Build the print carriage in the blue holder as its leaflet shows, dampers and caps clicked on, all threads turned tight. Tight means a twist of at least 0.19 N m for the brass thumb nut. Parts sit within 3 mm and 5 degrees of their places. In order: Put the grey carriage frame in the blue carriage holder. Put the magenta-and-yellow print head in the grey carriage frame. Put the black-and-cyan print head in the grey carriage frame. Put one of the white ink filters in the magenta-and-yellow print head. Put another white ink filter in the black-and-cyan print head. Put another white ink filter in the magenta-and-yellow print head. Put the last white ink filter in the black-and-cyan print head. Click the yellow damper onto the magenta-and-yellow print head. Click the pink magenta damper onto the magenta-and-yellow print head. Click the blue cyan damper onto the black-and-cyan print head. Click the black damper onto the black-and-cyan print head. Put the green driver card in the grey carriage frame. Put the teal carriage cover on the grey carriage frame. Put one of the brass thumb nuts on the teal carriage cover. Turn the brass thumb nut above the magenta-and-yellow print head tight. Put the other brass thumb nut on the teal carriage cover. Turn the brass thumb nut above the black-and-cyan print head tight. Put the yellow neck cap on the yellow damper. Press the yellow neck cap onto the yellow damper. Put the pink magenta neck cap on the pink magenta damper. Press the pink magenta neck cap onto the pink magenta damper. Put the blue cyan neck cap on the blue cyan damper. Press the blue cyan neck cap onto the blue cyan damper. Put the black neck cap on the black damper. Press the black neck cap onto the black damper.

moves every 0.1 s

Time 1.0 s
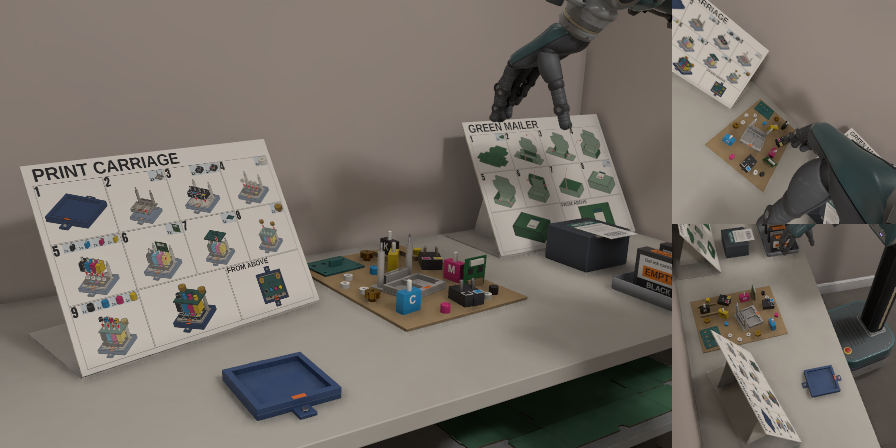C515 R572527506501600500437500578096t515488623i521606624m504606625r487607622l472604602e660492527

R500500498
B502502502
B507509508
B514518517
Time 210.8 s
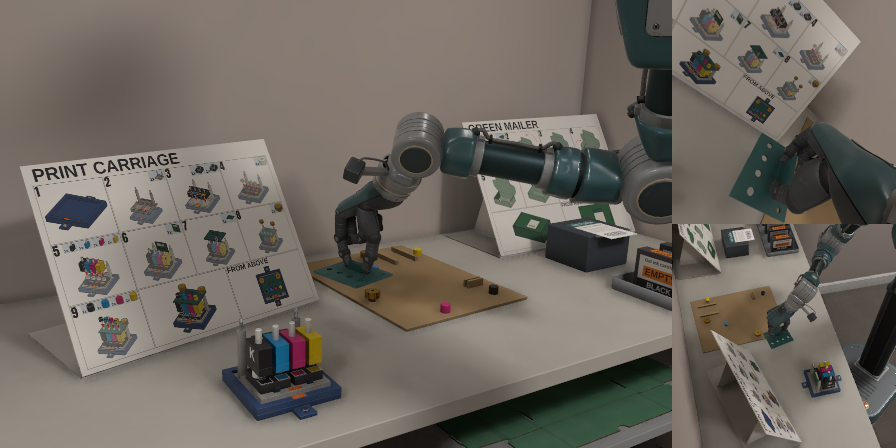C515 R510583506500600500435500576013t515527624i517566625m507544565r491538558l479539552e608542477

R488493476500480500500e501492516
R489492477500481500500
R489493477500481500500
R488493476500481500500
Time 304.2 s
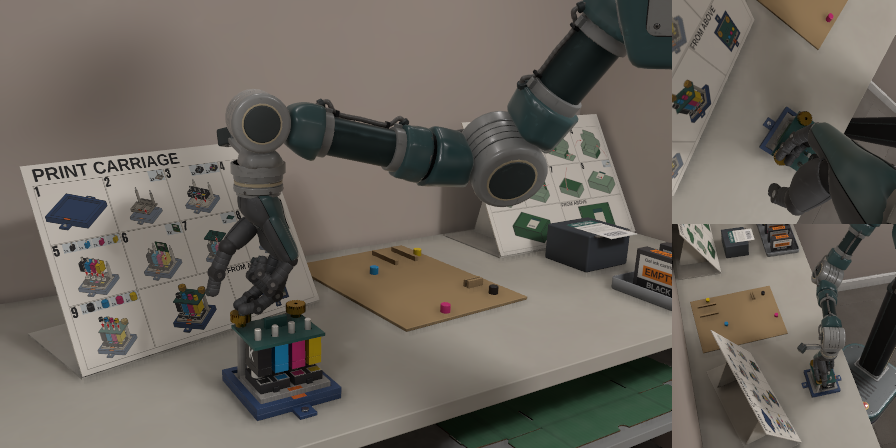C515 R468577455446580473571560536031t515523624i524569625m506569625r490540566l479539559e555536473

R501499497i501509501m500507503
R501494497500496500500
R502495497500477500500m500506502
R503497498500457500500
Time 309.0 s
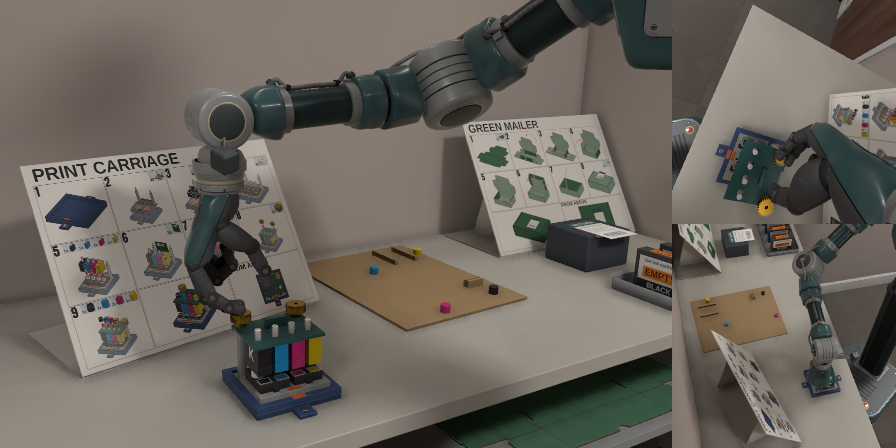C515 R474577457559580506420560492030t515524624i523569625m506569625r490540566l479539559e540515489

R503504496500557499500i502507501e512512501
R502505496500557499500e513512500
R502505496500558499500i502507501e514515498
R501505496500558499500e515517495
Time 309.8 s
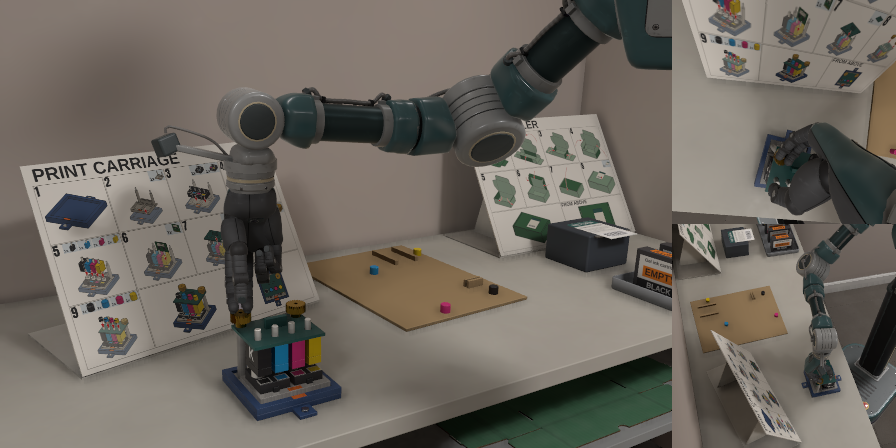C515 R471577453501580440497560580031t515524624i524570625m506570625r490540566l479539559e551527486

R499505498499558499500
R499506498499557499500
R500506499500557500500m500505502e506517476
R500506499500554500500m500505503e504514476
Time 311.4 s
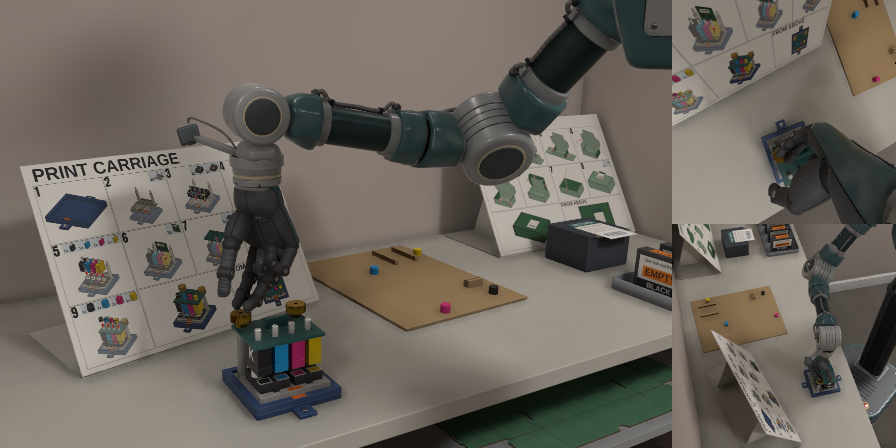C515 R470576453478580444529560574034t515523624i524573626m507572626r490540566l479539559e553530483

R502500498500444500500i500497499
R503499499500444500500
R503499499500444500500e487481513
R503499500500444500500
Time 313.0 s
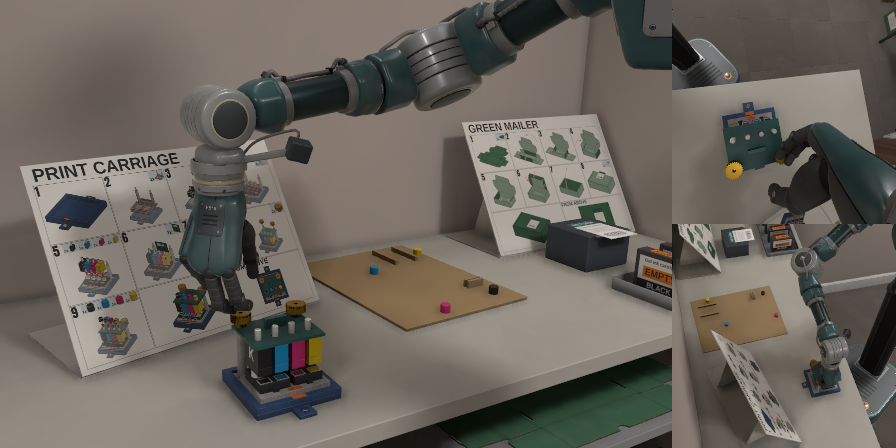C515 R472576460513580559482561422032t515523624i524570625m507570625r490540566l479539559e536507491

R498501499500444499500
R498500498500444499500
R498499498500444500500
R499500497500444500500
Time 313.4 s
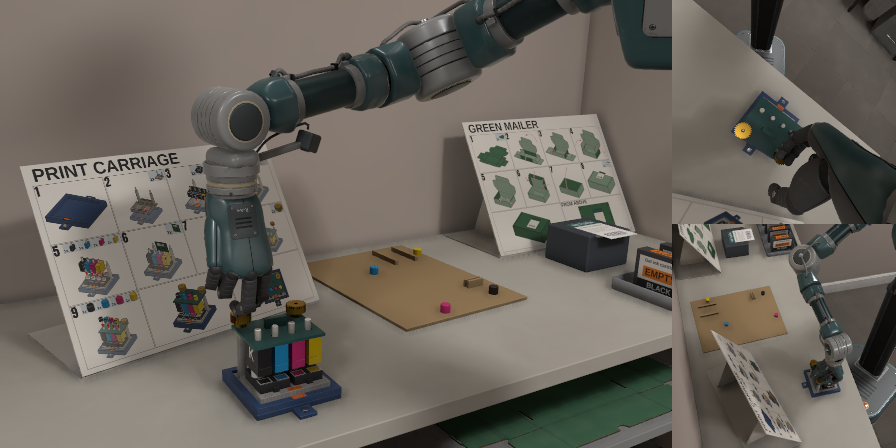C515 R469576459466580550545561434032t515523624i524570625m507570625r490540566l479539559e537505494

R498500497500444499500e502488510
R499500497500444499500
R499500497500447500500
R500504497500466500500
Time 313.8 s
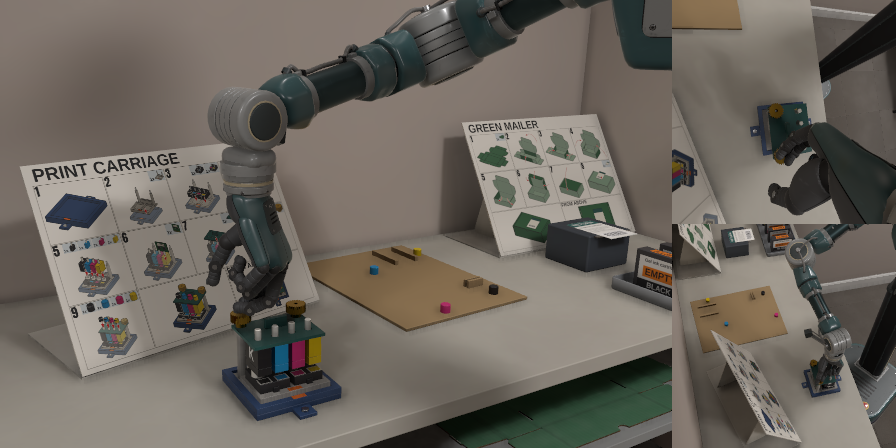C515 R468576457440580510579560487032t515523624i524570625m507570625r490540566l479539559e538500498

R500507498500491500500
R501506499500521500500
R501503500500544500500
R501503500500555500500i500502501m500502501e495510488
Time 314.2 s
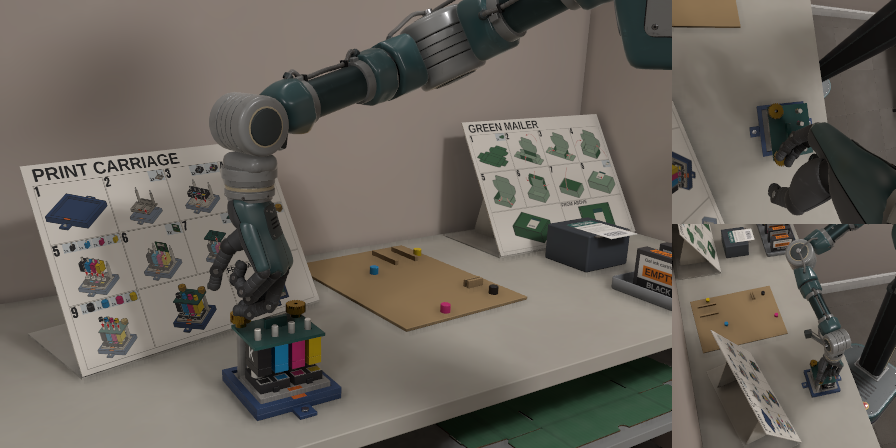C515 R468578458444580521574560471029t515523624i524568625m506568624r490540566l479539559e538502497

R501503501500557500500m500503501
R501502501500558500500i500504501m500504501
R502502501501558500500m500504502
R503503500501558500500i500505501m500505502
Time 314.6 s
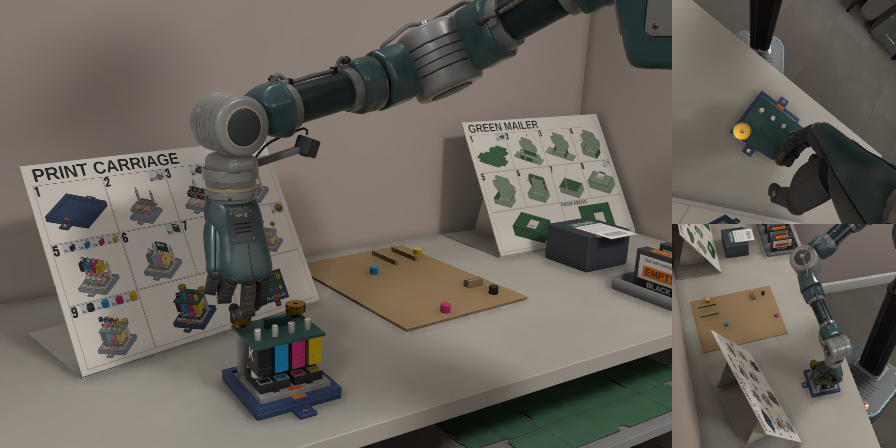C515 R470578459478580556530560426029t515524624i523568625m506568624r490540566l479539559e536506492

R504503500501558501500i500505501
R504503500501558501500m500506502e501508495
R504503499500558500500i501506501e502507496
R504503499500557500500m500506502
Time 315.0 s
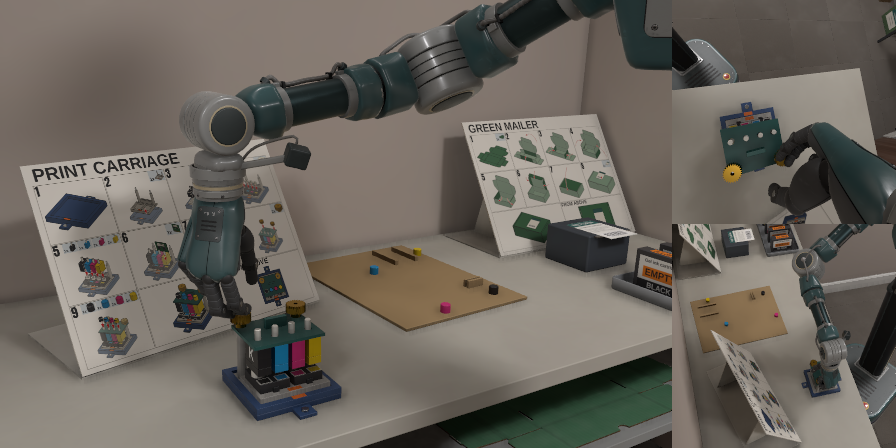C515 R473578459525580554466560427029t515524624i523568625m506568624r490540566l479539559e536509490

R504503498501557500500i501507501
R504503497501558500500m500507502
R503504497501558499500
R503504497500558499500i501507502m500507503
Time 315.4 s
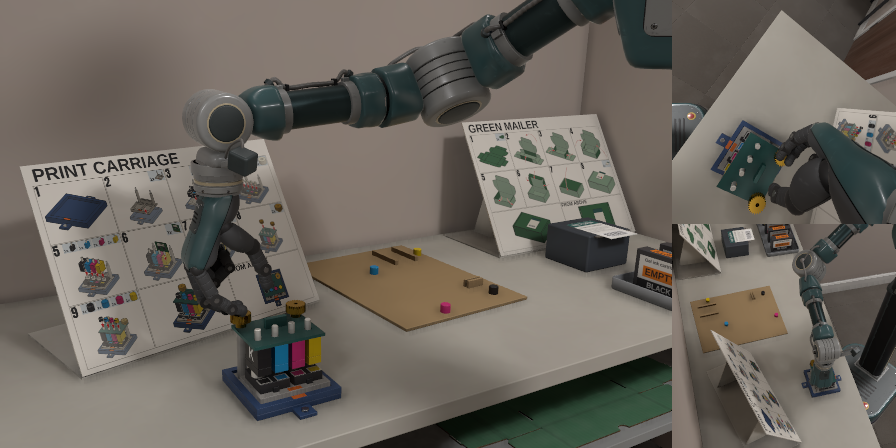C515 R474578457557580518423560476030t515524624i523569625m506569625r490540566l479539559e539513489

R503504497500558499500e511511502
R503504497500557499500
R502505496501557499500i502507501
R502505496500558499500
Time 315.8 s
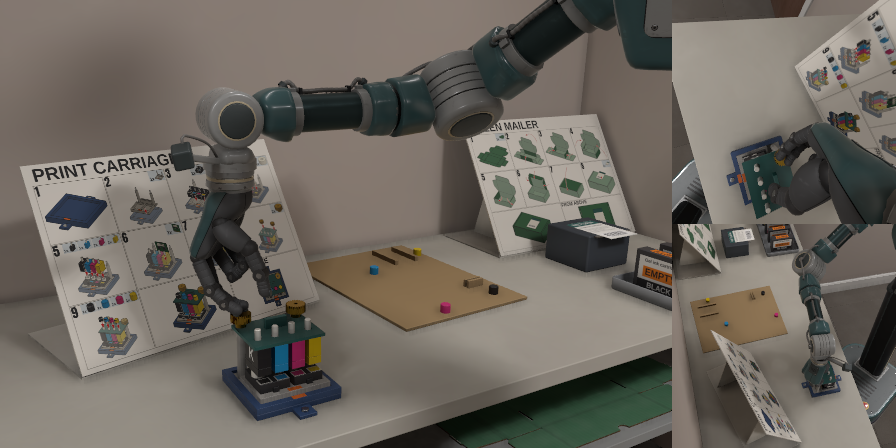C515 R474577455552581471430559539031t515524624i523569626m506570626r490540566l479539559e544518490

R501505496500558499500
R501505497500557499500e514516493
R501505497500557499500e513516491
R500506497499558499500i502507500m500506501e512518488
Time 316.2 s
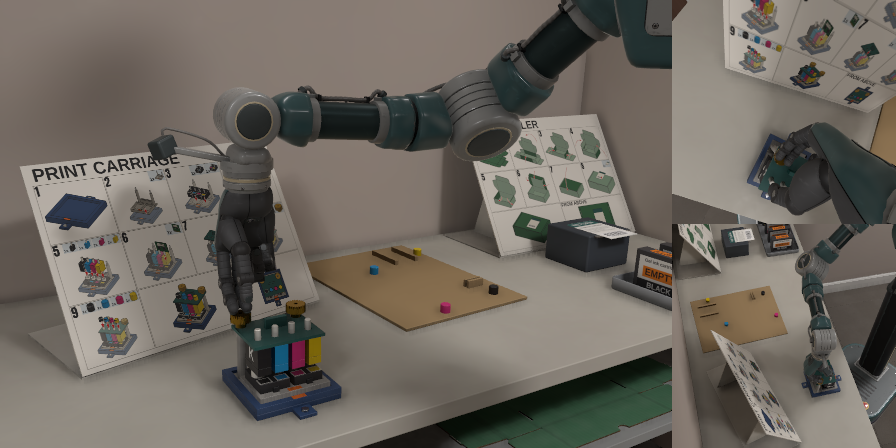C515 R472577453513581442480559578031t515524624i524569626m506570626r490540566l479539559e550525487

R500506497499558499500
R500506498499558499500
R500505498499558499500i501507501
R500505499499557499500
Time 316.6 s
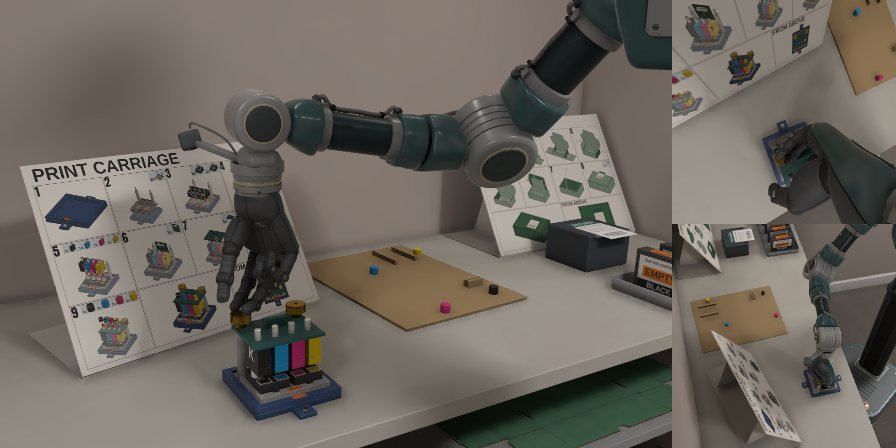C515 R469577454466580451544560567031t515524624i524570625m506570625r490540566l479539559e554532480

R500506499499554500500e504514475
R501506499500535500500m500506502
R502506498500514499500
hold
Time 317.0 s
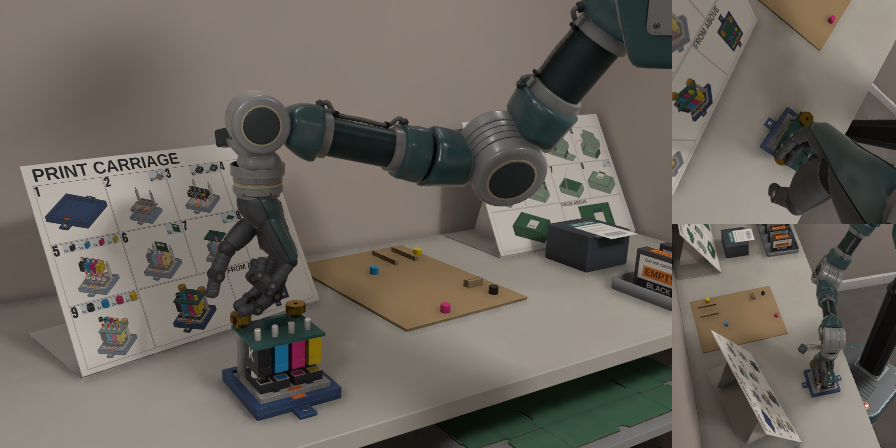C515 R468577455446580473571560537031t515524624i524570625m506569625r490540566l479539559e554536473

hold
R501499498499501500500
R502494498499497500500i500508502m500507503
R502494497500478500500m500506502
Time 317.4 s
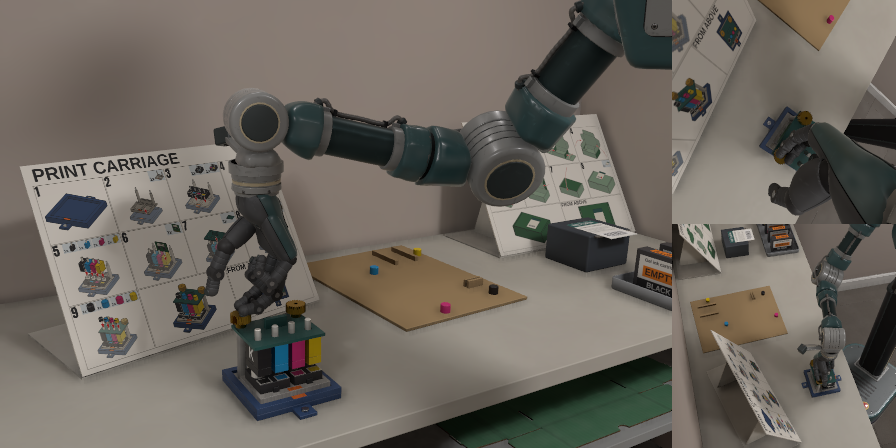C515 R468576455447580471570560538035t515524624i525574626m506574627r490540566l479539559e554536473

R503497497500458500500i500502500m500501500
R503499498500447500500i500497499m500496498e496484527
R502500499500444500500i500494499m500494498
R502500499500444500500i499495499
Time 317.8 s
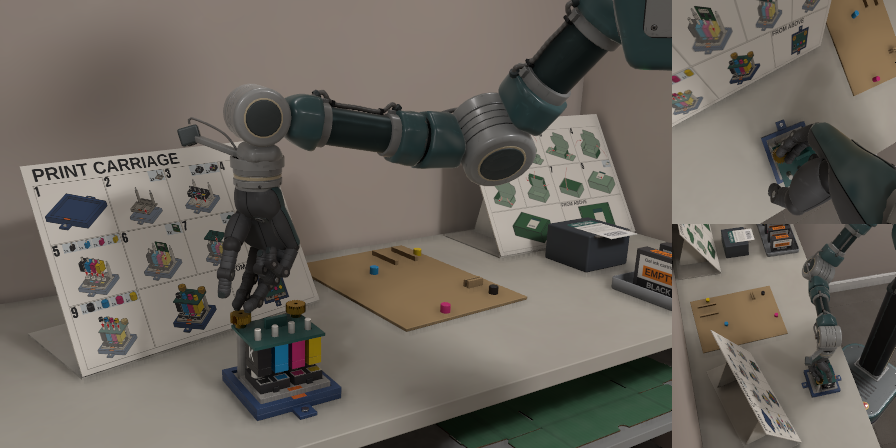C515 R470576453478580444529560575034t515523624i524573626m506572626r490540566l479539559e553530483

R502499498499444500500
R503499498500444500500i500498500
R503499499500443500500i500499500e486480512
R503500500500443500500
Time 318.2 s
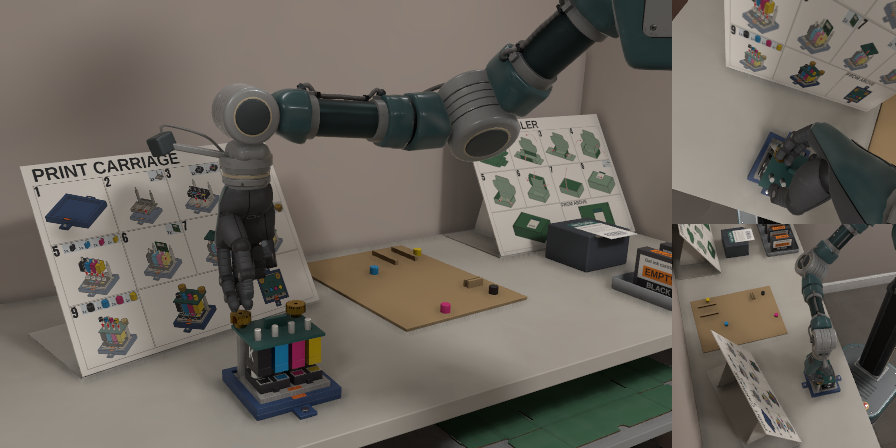C515 R473576453526580446465560572032t515523624i524570625m506570625r490540566l479539559e549523489

R502499501500444500500
R502499500500444500500
R502499500500444500500
R501500500500444500500
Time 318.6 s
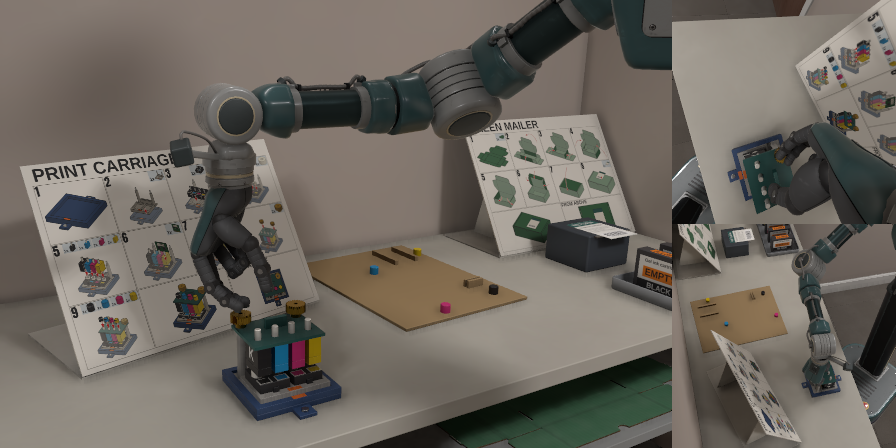C515 R475576455558580482424560523031t515524624i524570625m506570625r490540566l479539559e543516490

R501500501500444500500e487486500
R500500501500444500500
R500499502500444500500
R500499501500444500500
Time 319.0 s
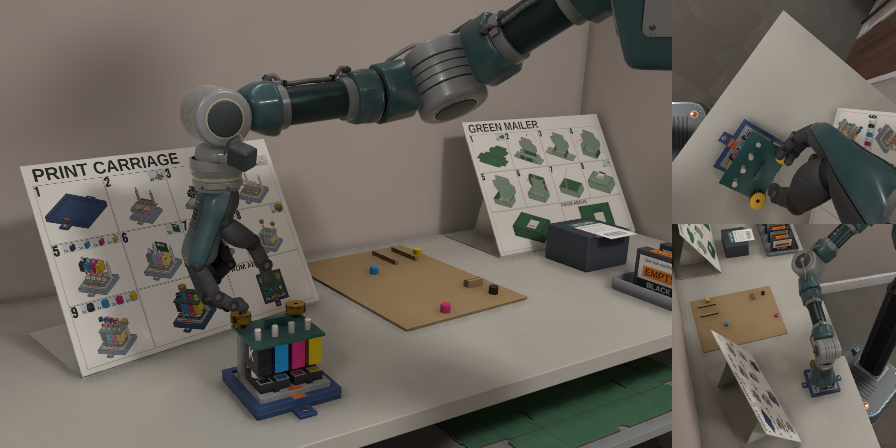C515 R474576458553580530431561460031t515524624i524570625m506570625r490540566l479539559e538511490

R499500500500444500500
R498500500500444500500
R499500500500444500500e496490504
R499500500500444500500
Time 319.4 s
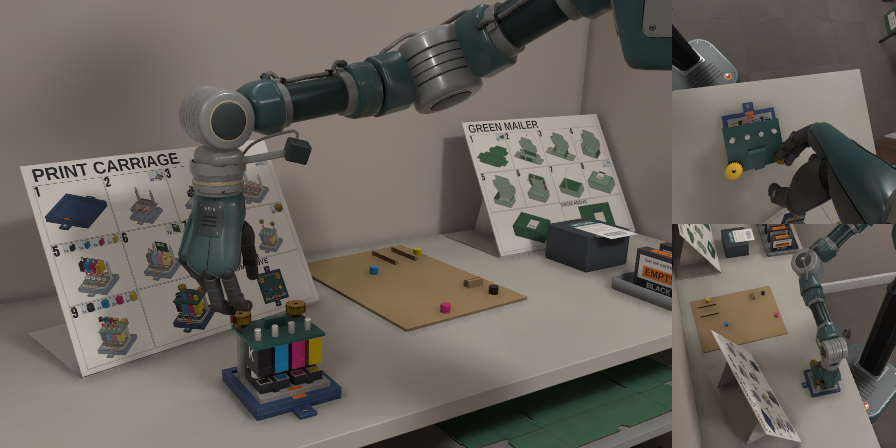C515 R472576460514580559482561423031t515524624i524570625m506570625r490540566l479539559e536508491

R498500499500444500500
R498500498500443500500
R498499498500444499500
R499500498500444499500
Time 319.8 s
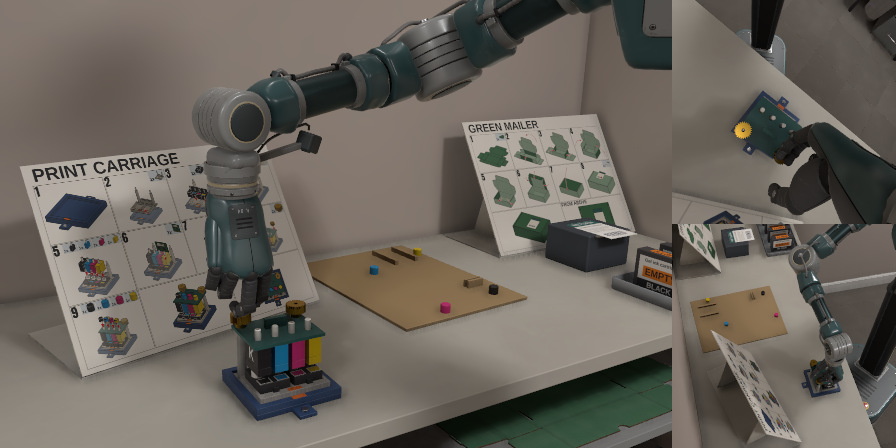C515 R470576459466580550545561434031t515524624i524570625m506570625r490540566l479539559e537505494

R498500497500444500500e501488510
R499500496500444500500
R499500497500448499500
R500504497500466499500
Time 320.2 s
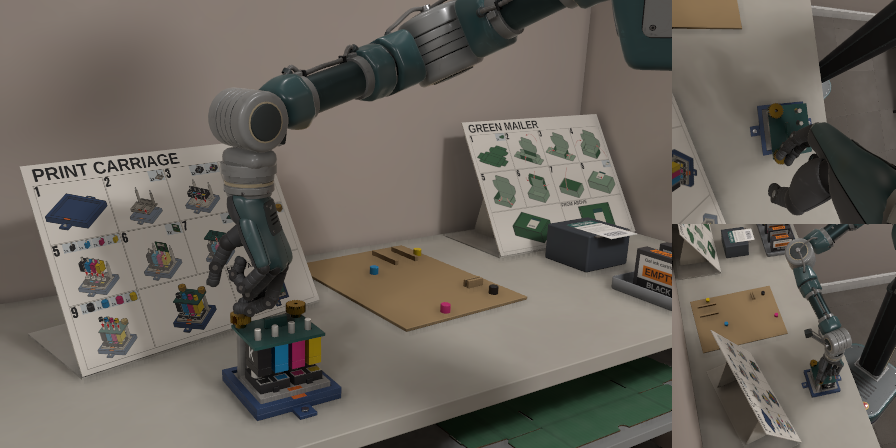C515 R468577457441580510579560486031t515524624i524570625m506570625r490540566l479539559e538500498

R500507498500491500500
R501506499500521500500
R500503500500544500500
R500503501500555500500m500502501
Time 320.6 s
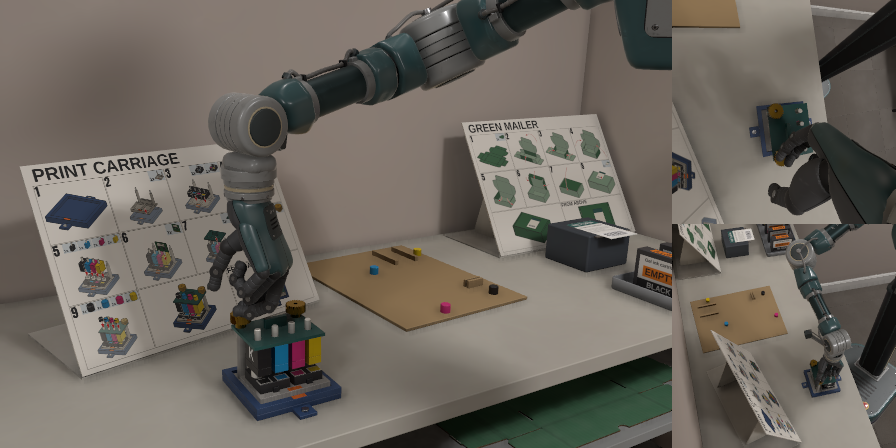C515 R468578458444580521575560471029t515524624i523568625m506568624r490540566l479539559e537502496

R501503501501557500500i501503501m500503501
R502503501501558500500i501504501e497509489
R503502501501558501500m500504502
R503503501500558501500i501505501m500505502
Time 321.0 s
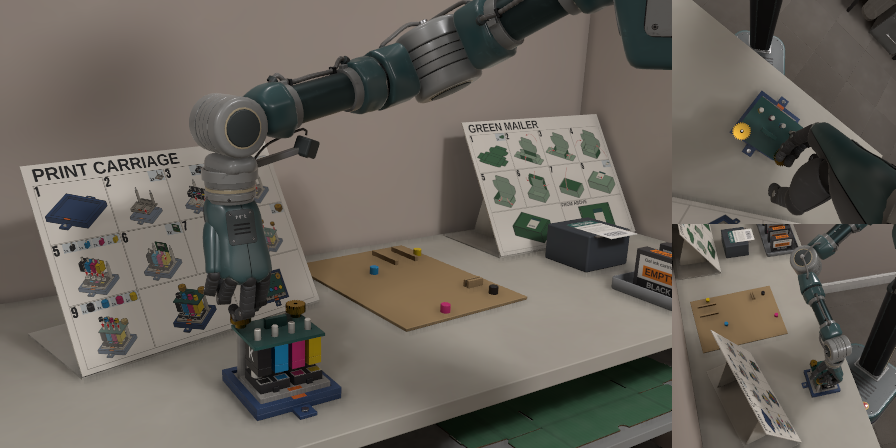C515 R470578459478580556530560426029t515524624i523567625m506568624r490540566l479539559e536506492

R504503500500558501500i501505501
R504503499501558500500i501506501m500506502
R504503499501557500500
R504503498501557500500i501507501m500506502e503507497
